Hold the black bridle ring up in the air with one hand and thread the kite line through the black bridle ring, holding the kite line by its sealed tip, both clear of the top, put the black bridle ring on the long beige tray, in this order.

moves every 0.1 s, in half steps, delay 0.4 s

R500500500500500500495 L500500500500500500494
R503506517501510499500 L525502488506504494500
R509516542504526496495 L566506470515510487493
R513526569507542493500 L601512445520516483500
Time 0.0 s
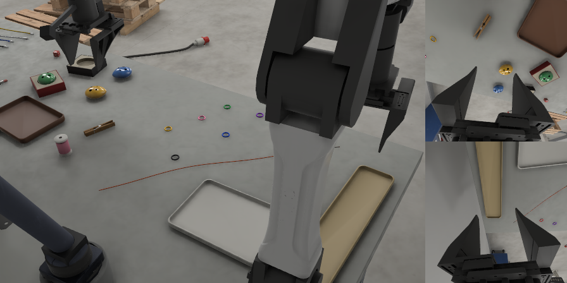C538 R550607380499600500411499545075 L421613467501600499411501545075

R519538595506556491495 L629514419522524480493
R521546613507566490500 L639512409524528481500
R520548620508572489495 L635512411524526481494
R517548620508574489500 L626518414524526484500
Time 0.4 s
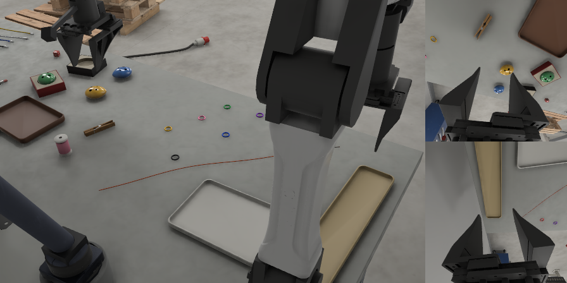C538 R549607381499600500413499549065 L424615464502600500412502547062

R514550614507576490495 L621524414522524486493
R513548613507576490500 L618532414520526488500
R513548610506574491495 L618544414515526493494
R511546606506572491500 L626540419515526490500
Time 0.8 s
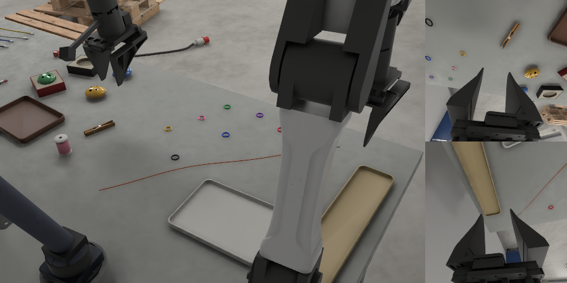C538 R551613394501600501428500569055 L442617451509599506421503561049

R512544605506570491495 L639532424518528484495
R514544603506568491500 L634544426517528486500
R515546604507568493496 L619556429515526487500
R512550605508562494500 L593564440511520491500
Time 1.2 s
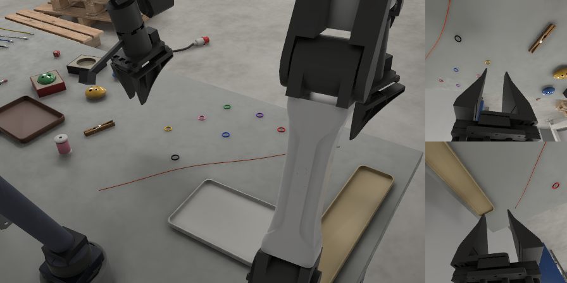C538 R552619406504600501450501587045 L457620438515598511431502572036

R507554599510556498500 L557576453507512499500
R504564582507544504500 L528576469504506504500
R502574558503534511500
R503568540500524514500 L496550493
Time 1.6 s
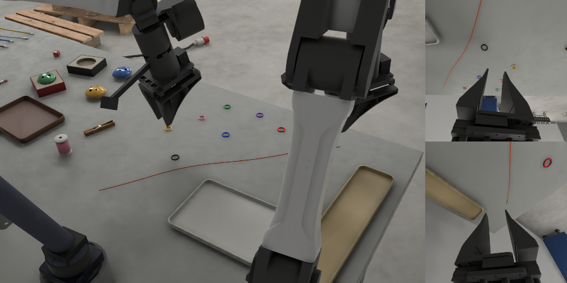C538 R553624418506600502474500597036 L471627426519597513442501582031

R502554527
hold
hold
R504504516506504503493 L500516500501498501500
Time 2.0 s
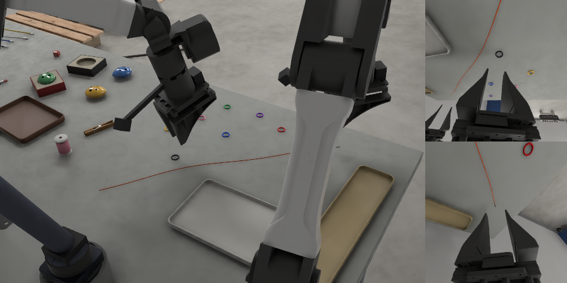C538 R554632425504600501490499600036 L474634422519597513445500584031

R494500514508502500500 L504514501503498494500
R483500509510500498490 L509514503506498489500
R475506503510500498500 L500524500
R467510496508500500495 L493530499
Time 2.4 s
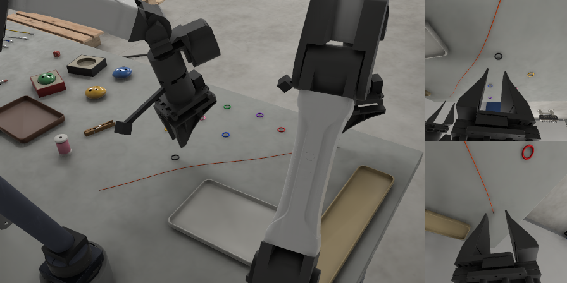C538 R553636426501600500493500600032 L475634422519597513445500584031

R467506493 L489538497503498497500
R470504499508500500500 L489544497501498501500
R477518500504500501500 L493542499501498504500
R482534496499500504500 L500536500
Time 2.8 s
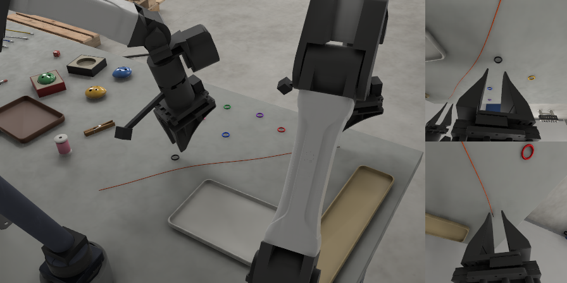C538 R551639425500600500492500600017 L474639422520597513445500583031

R486540497496500504500 L510528501501498501500
R489538497 L518520504503500500500
R496530507499500501500 L518514504
R502524516499500499500 L518514504
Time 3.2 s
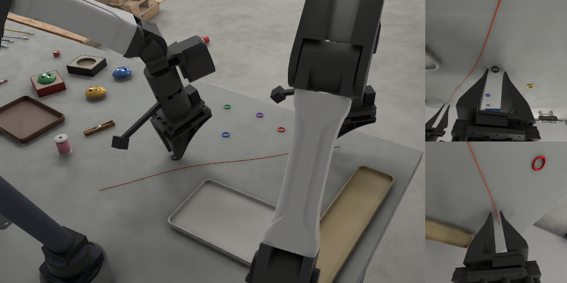C538 R548642423500600500492500600017 L473642421519597513445500583031

R503522517
R503518514500500497500
hold
R503518514
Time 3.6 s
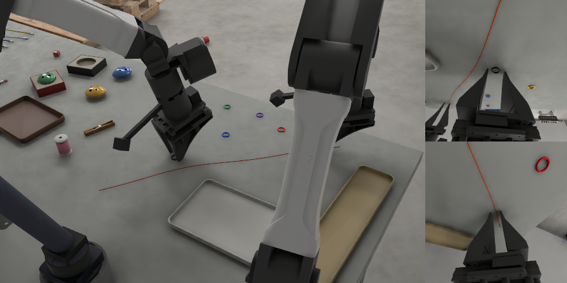C538 R548643423500600500492500600017 L473643421519597513445500583031

L518510504503500497500
L517486505503500494500
L514466503504500490500
L508468497503500489500
L503476489500502489500
L501480487
L497490486500502492500
L491518483497502500500
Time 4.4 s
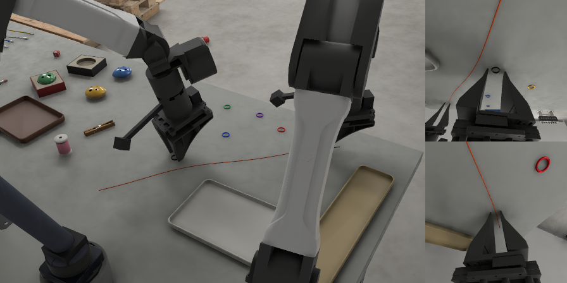C538 R548643423500600499492501600017 L473643422519597513445500583031

L491536483496500507500
L506532489496500504500
L520524494497500500500
L521520496
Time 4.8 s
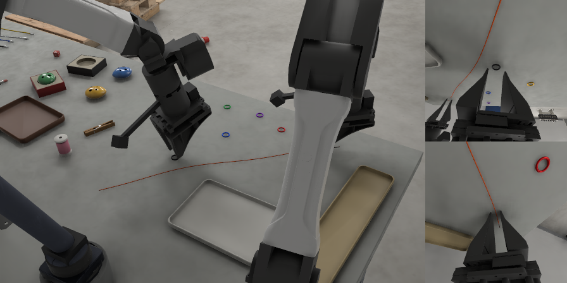C538 R548643423500600499492501600017 L472641421521597513445500583031

hold
hold
R504520516 L520514497
R506522517 L518516496
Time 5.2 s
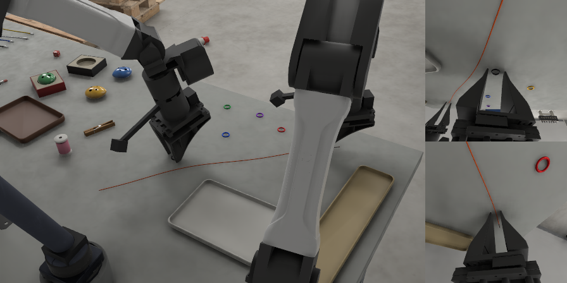C538 R548643423500600499492501600017 L472643420520597513445500584031

R506522517500500497497 L518516496499500499497
hold
hold
R504522516500500497497 L517516497499500499497
hold
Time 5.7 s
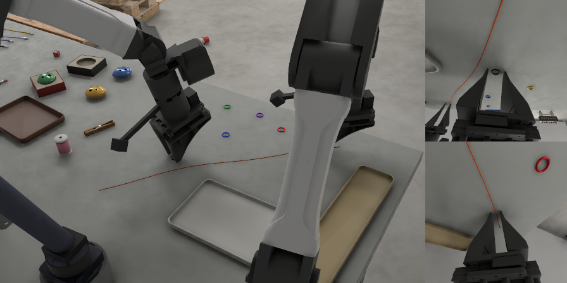C538 R548643423500600499492501600017 L472643420519597513445500584031

R506522514501500496497 L516516498499500499497
hold
R504522513500500497497 L516516498499500499497
hold
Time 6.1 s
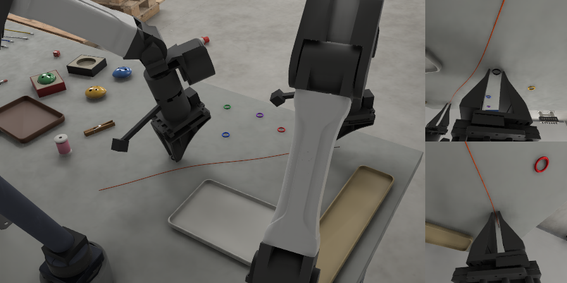C538 R549643423500600499492501600010 L472643420519597512445500584025

L514516497499500499497
hold
L513516498499500499497
hold
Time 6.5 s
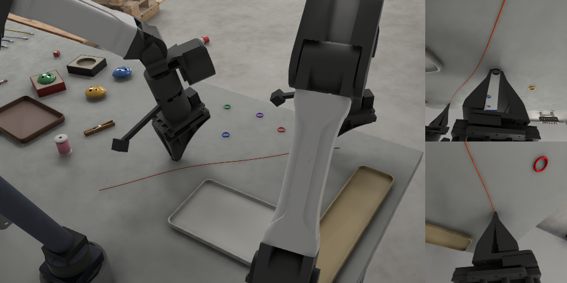C538 R549643424500600499492501600000 L473643420519597512445500584019

hold
hold
L511516497500500500497
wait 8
R504516513 L510510496499500499500
R506484511504496496500 L507480487494498497500
R503452508508490494500 L504452479489494494500
R493442496511476491500 L505454472479484496500
R479440485514460491500 L510462467466474498500
R462432474515448493500 L519466466459464496500
R446430467517440494500 L527470467455458495500
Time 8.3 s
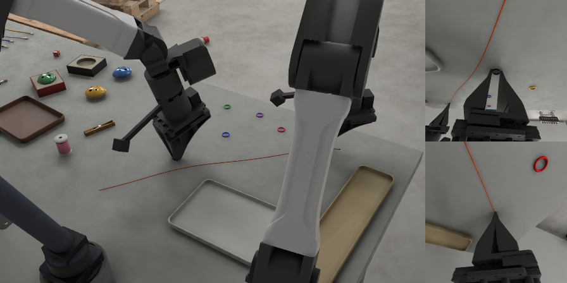C538 R549643424500600499492501600000 L473643420520597512445501583017

R442440465516436496500 L529476470450454496500
R444448468516436496500 L531482469449452498500
R447452468518436496500 L531486469446454501500
R447450468518436496500 L531484469446454501500
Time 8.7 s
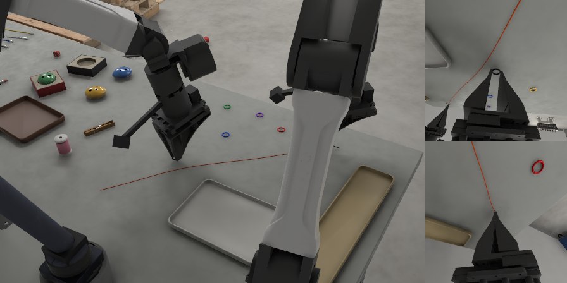C538 R547637422502600503481497598000 L474639417520598504439509578017

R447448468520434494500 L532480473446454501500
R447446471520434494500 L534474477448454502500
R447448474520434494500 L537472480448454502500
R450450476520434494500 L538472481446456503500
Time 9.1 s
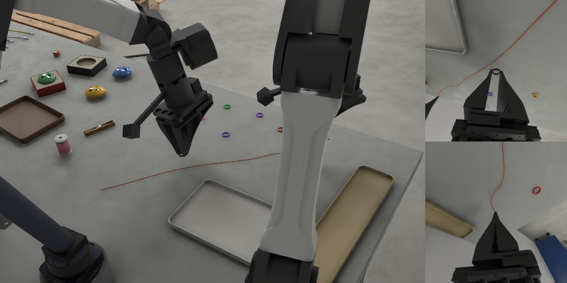C538 R540631417502600508457493590000 L478636415523597490426524563017

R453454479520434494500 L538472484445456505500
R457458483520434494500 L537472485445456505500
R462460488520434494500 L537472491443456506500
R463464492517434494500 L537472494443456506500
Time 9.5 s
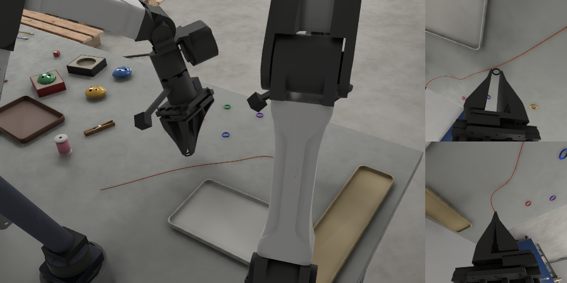C538 R534625413502599515436489576000 L481634413527593477417535543017

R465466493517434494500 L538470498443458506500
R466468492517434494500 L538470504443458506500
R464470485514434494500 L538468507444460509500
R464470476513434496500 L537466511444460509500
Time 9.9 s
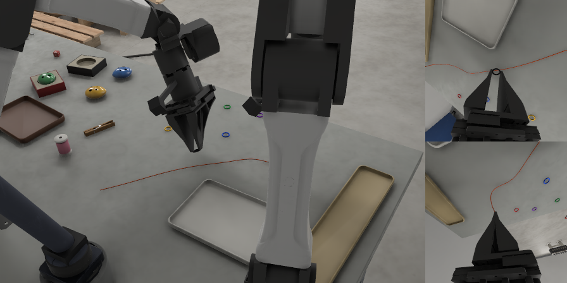C538 R528620410499598522419487557000 L486631412532588464411541521017

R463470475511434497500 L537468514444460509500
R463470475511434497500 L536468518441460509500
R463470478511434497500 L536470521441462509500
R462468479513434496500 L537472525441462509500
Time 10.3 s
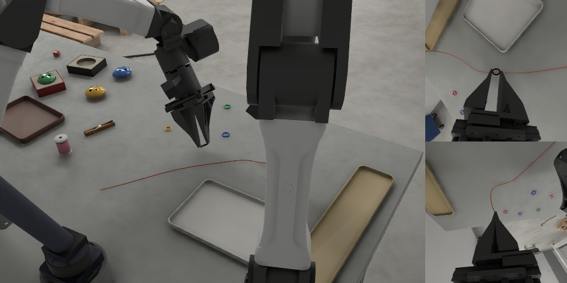C538 R525616409496596527407486534000 L490628413537580452409541498017

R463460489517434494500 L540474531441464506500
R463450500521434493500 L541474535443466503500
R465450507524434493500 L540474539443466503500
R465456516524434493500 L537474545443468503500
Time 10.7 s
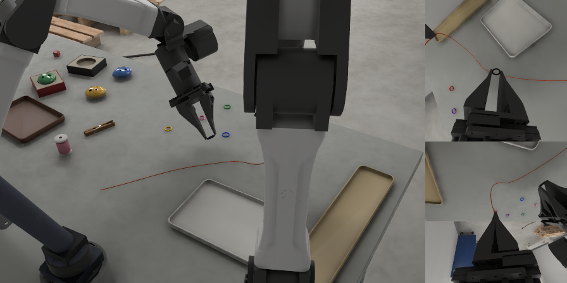C538 R521613408491595531401487509000 L493625415543570443410535476017

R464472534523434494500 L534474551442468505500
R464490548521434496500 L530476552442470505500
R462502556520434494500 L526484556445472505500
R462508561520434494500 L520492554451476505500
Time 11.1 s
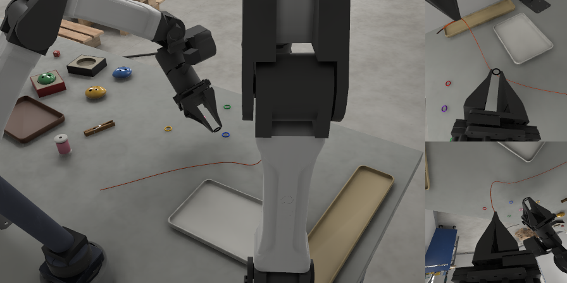C538 R517609408485593533402490484000 L497622419549559435413524457017

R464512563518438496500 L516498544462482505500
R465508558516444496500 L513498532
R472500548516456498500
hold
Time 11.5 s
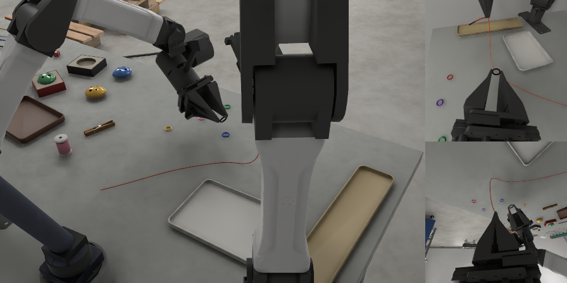C538 R513607411479591535409494460000 L499620424555546431419511442017

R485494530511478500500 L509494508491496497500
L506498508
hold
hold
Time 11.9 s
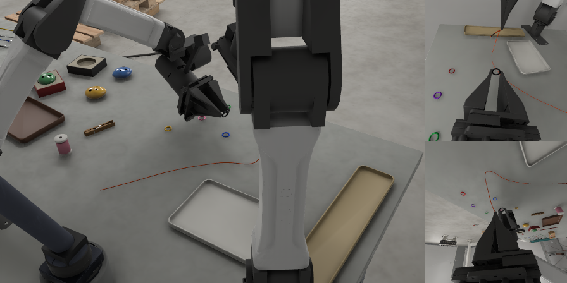C538 R510610416473590533419498441000 L500621428558540429422502437017

hold
hold
hold
hold
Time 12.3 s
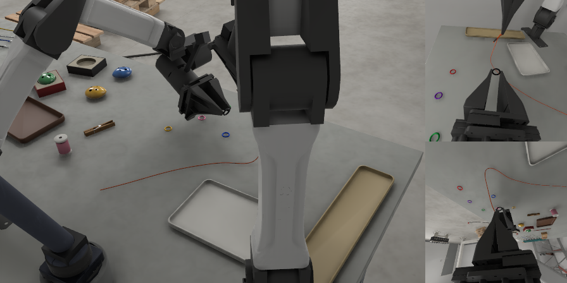C538 R509609417472590534422499437000 L501620428559539429423502437017

hold
hold
hold
R487506513510488501500
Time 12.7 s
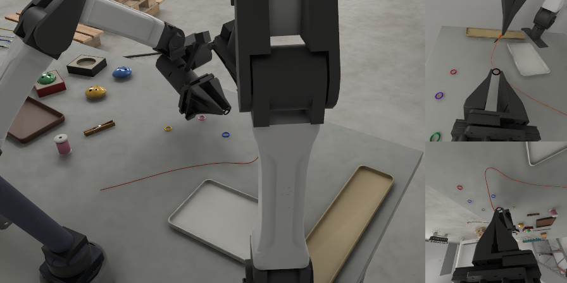C538 R509609417472590534422500437000 L501620428559538429423502436017

R483518509513480501500
R480534506513472501500
R477554495510468501500
R479568488501468501500
R480570489499472501500
R484558496499478501500
R486546500499484501500
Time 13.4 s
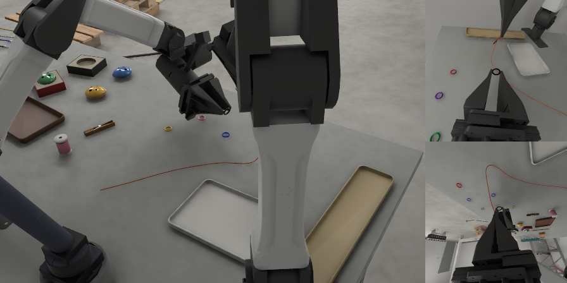C538 R509612417471589534425501433000 L501620428559538429423502436017

R489536503
hold
R489522503
hold
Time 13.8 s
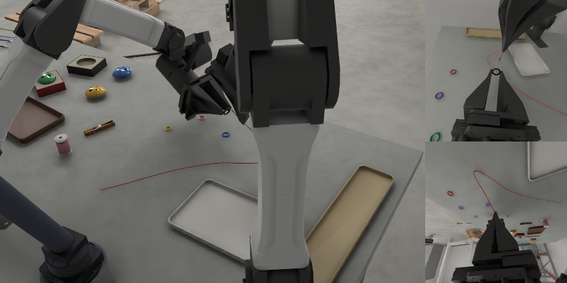C538 R507620415468590529432499427000 L501620428559538429423502436017

hold
R486506514503494503500
R485496527506494503500
R482492533
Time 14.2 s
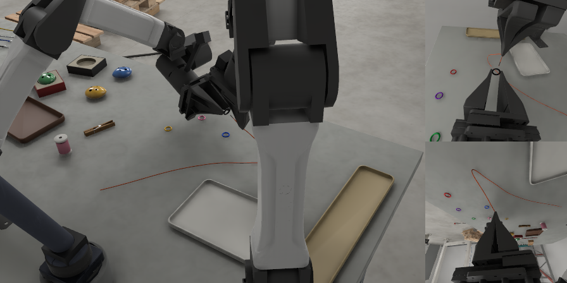C538 R507622415467590528434499425000 L501620428559538429423502436017

R481492537506498503500
R482490541507500501500
R488492535506500500500
R489500526499502499500
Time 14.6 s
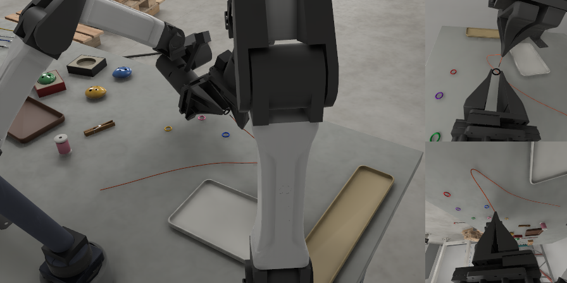C538 R507623415467590528434499425000 L501620428559538429423502436017

R490504516494502497500
R487508519
R482508521493502499500
R480506526
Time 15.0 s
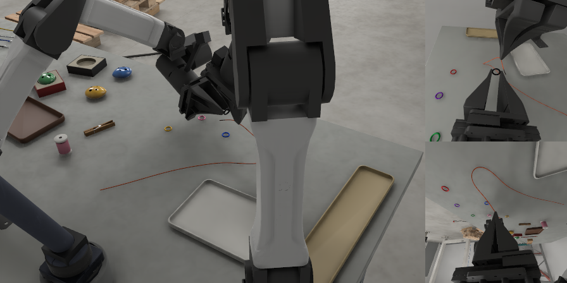C538 R505621419467589530435501424000 L501620428559538429423502436017

R481504531496502499500
R483504528
hold
hold
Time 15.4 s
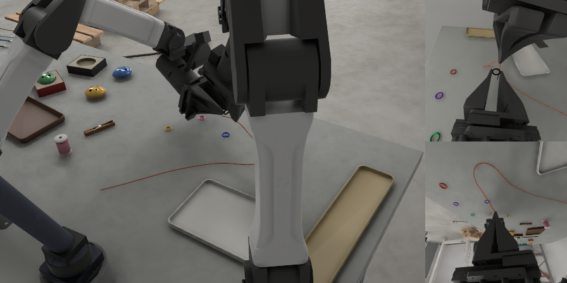C538 R504622422467590529435500424000 L501620428559538429423502436017

hold
R503496483499498501500
R509490462499496501500
R515486450500496503500
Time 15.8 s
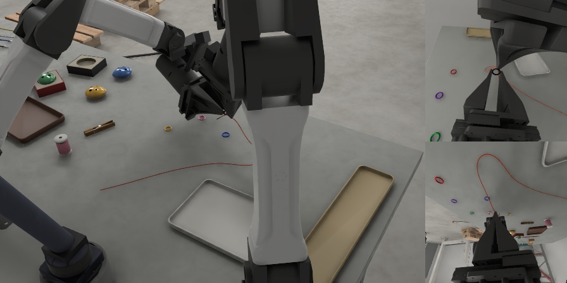C538 R502622425467590529434500425000 L501620429559538429423502436017

R521484439
R522478440
R521480453503498503500
R511500472500500503500
R500522486494500503500
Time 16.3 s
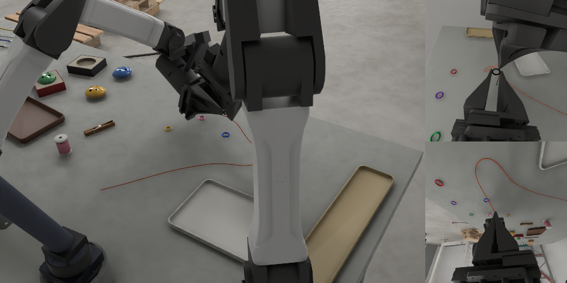C538 R503622421467590527435499424000 L501620429559538429423502436017

R494528494
hold
hold
hold
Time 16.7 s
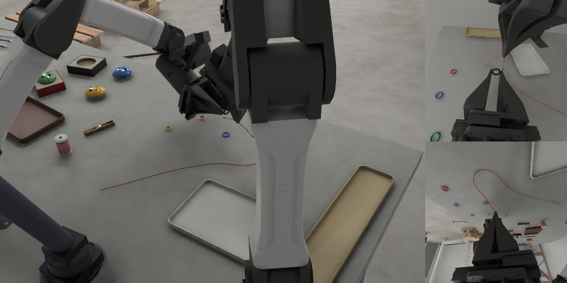C538 R506621417467590529434500425000 L501620429559538429423502436017

hold
hold
R496514501499498504500
R496502510510496513500
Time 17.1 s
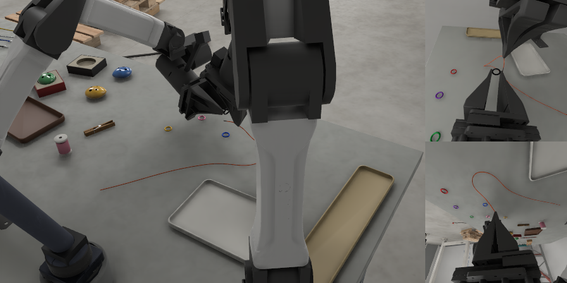C538 R506622416467590528434499425000 L501620429559538429423502436017

R497488517524494521500
R513480515536496529500
R528472511544498535500
R530464512544498529500
R519466518538496524500
hold
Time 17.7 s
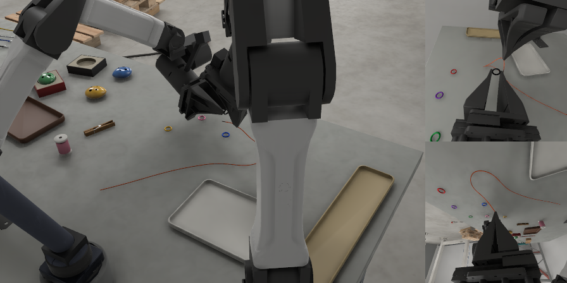C538 R505623417462588529435497424000 L501620429559538429423502436017

hold
hold
hold
hold
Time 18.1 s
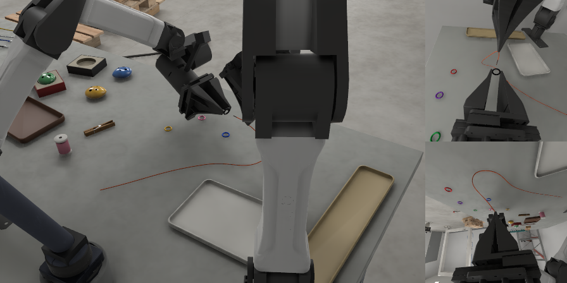C538 R510620417454578542433501426000 L501620429559538429423502436017

hold
hold
hold
hold
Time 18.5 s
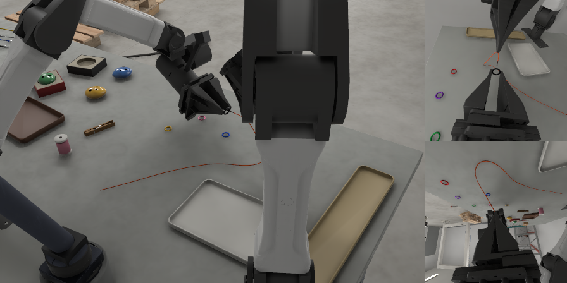C538 R509619418452576544435502424000 L501620429559538429423502436017

hold
R500498514504500499500
R499502527503502497500
R496502533503504497500
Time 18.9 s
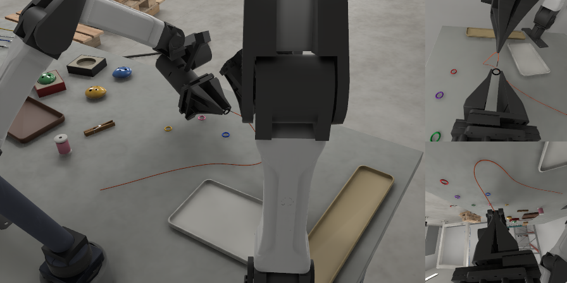C538 R509619419452576544435502424000 L501620429559538429423502436017

R495504534
R493504535
R490500533
R489498531
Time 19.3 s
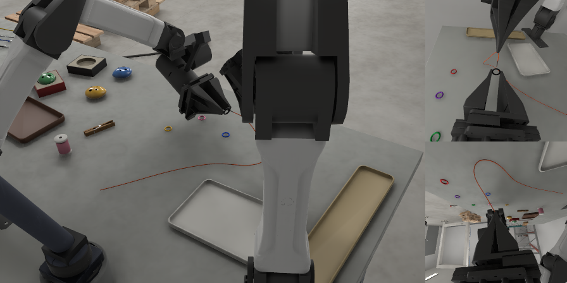C538 R509619419452576544435502424000 L501620429559538429423502436017

R490498530504502499500
hold
hold
hold
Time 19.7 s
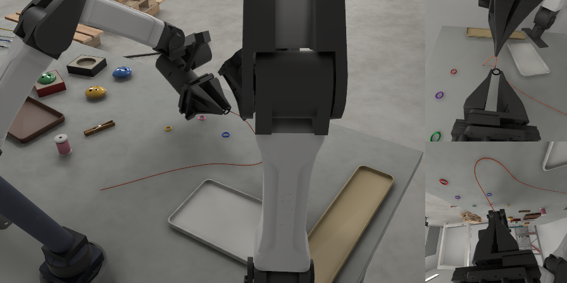C538 R508621421452576544434502425000 L501620429559538429423502436017

hold
hold
R493494527
R486494534504502499500
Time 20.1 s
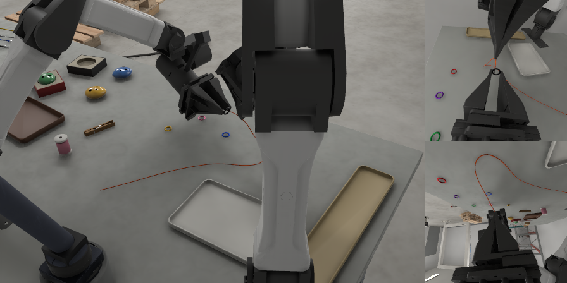C538 R507621422452576544434502425000 L501620429559538429423502436017

R482494538
R476496538
R475496537
R476496533
R482496530
R488496527
hold
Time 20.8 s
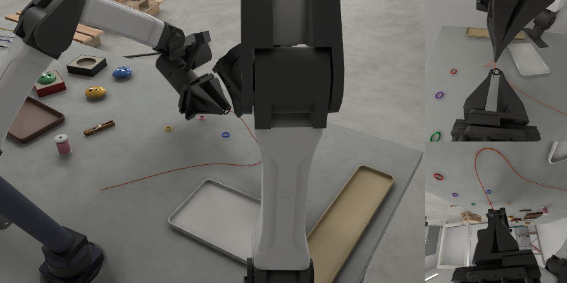C538 R505621424452576544434502425000 L501620429559538429423502436017

hold
hold
hold
hold
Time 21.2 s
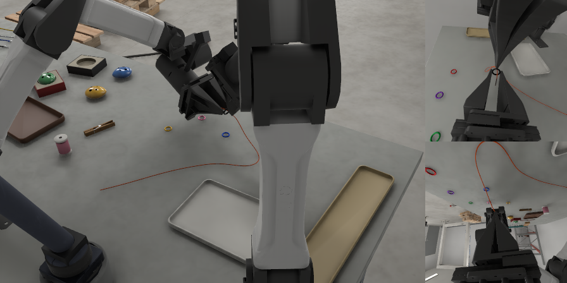C538 R502621426452576544434502425000 L501620429559538429423502436017

R497498517503500500500 L503504503497500500500
R494516514504500504500 L504508504510498507500
R492536509506498508500 L504514504523498517500
R492550509506498511500 L503526506534498525500
R493564504 L503540508546498533500
R492566503504498513500 L503542508548498536500
R494564506 L504540507550498535500
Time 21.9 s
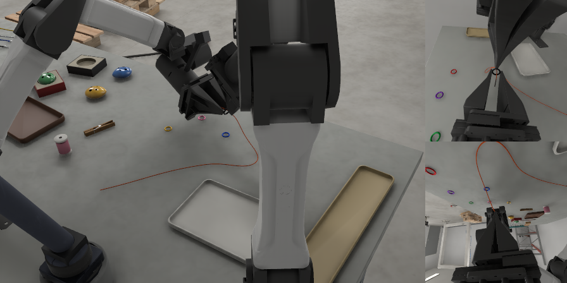C538 R502621426452576544434502425000 L501620429559539429423502436017

R499560507506500511500 L503536506548498533500
R500558508 L501536507546498531500
R500558506504500510500 L506544506539498529500
R500560500503500508500 L509556503533500527500
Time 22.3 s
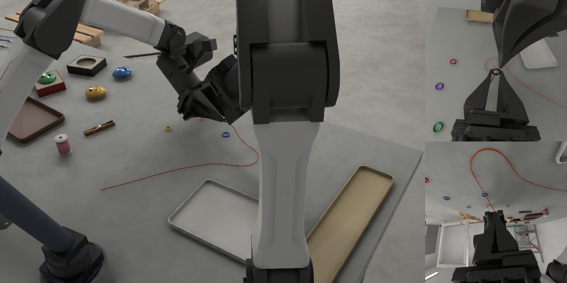C538 R502628426450574545435501424000 L501627429553557437423500436017

R500562494499502507500 L504564499523500522500
R501562487496502507500 L499572496514500520500
R506558489493504501500 L494570494
R511552489490506499500 L494564497503500511500
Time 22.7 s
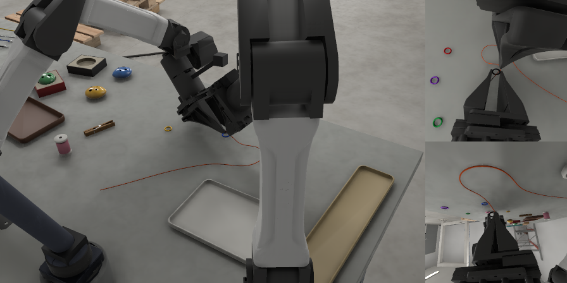C538 R502635426448572545435500424000 L501634429544572446423500436017

R513546490 L500548503503498506500
R514540491490506499500 L509534508506498503500
L510524510
hold
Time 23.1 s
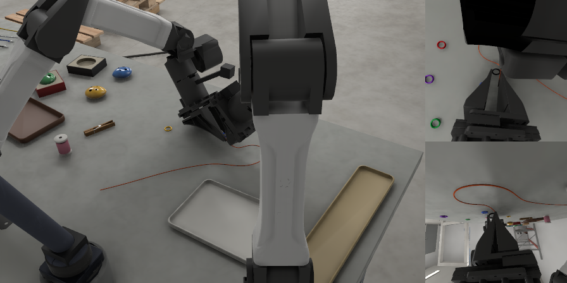C538 R502641425447572545435499424000 L501640428540577450423499437017

hold
hold
hold
R510506467490500499500 L510480501501500496500
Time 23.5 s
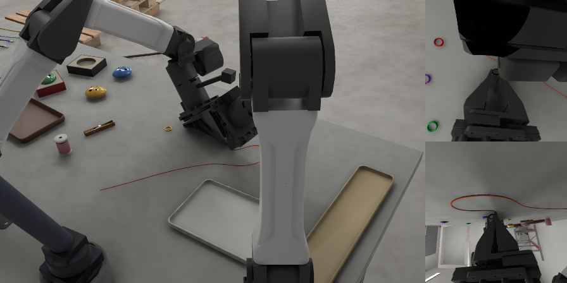C538 R502643425447572545434499425000 L501641429540578451423500436017

R514484449489496500500 L511446497497502489500
R525456446490498496500 L506434491487502485500
R536430449491498492500 L498428487476502479500
R539414451493498490500 L494436486464502476500
R539412457496498490500 L494448489459500476500
R541410470500500489500 L494448494456500474500
R541412478503500489500 L493448499457498472500
